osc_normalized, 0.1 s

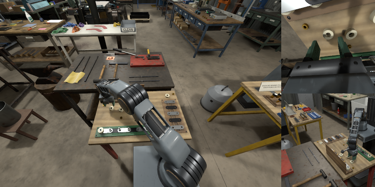R 497 383 76, 0 0 -100, 0 -100 0, 54. Base. Camera 18 163 724, 66 -3 -75, -5 -100 0

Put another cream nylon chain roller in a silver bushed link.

[0.001, 0.000, -0.056, 0.000, 0.000, 0.000, -0.14, 0.000, 0.000, 0.000]
